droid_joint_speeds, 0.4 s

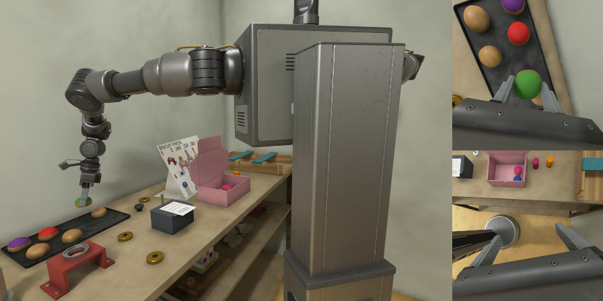R joints 102 60 -83 131 -74 13 102, 443 -258 368, 18 38 -91, 91 -42 0, 110. L joints 88 67 -127 65 -59 0 -160, 404 726 98, -9 26 -96, 95 30 -1, 52. Torso joints 863. Base. Camera -550 334 440, 97 -18 -18, -19 -98 -3

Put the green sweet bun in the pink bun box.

[-0.01, 0.00, 0.00, 0.00, 0.00, -0.01, 0.00, 0.00, 0.52, 0.11, 0.07, 0.83, -0.71, -0.30, 0.51, 0.53, 0.003, 0.000, 0.000, 0.000]
